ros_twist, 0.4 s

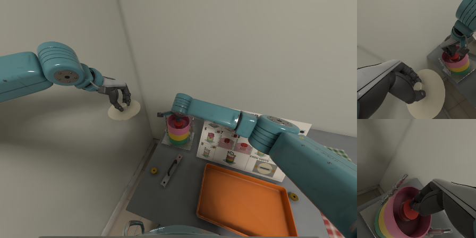R 573 2 163, 1 1 -100, 100 -2 1, 0, tips 14 45 123, 22 48 125, 5 48 124. L 499 217 328, 0 0 -100, -97 26 0, 20, tips 15 -28 124, 21 -63 125, 3 -63 125. Base. Head 0 46. Camera 132 0 629, 70 0 -72, 0 -100 0

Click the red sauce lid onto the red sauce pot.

right_twist: {linear: {x: 0.008, y: 0.004, z: 0.029}, angular: {x: 0.02, y: -0.04, z: 0.00}}
right_gripper: {position: 0.000}
right_thumb: {thumb_x: 0.000, thumb_y: 0.000, thumb_z: 0.000}
right_index: {index_x: 0.000, index_y: 0.000, index_z: 0.000}
right_middle: {middle_x: 0.000, middle_y: 0.000, middle_z: 0.000}
left_twist: {linear: {x: 0.000, y: 0.000, z: 0.000}, angular: {x: 0.00, y: 0.00, z: 0.00}}
left_gripper: {position: 0.005}
left_thumb: {thumb_x: 0.000, thumb_y: 0.000, thumb_z: 0.000}
left_index: {index_x: 0.000, index_y: 0.000, index_z: 0.000}
left_middle: {middle_x: 0.000, middle_y: 0.000, middle_z: 0.000}
cmd_vel: {linear: {x: 0.000, y: 0.000}, angular: {z: 0.000}}
head: {pan: 0.00, tilt: 0.00}
